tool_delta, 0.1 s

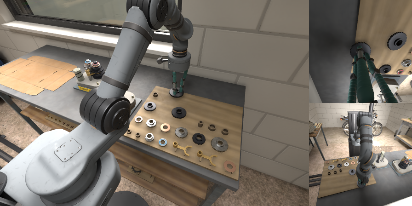R 94 516 616, 0 100 -1, 46 -1 -89, 28. Base. Camera 557, -3 70 71, 100 4 0

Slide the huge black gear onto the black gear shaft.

R480494470500500500490 B500500500
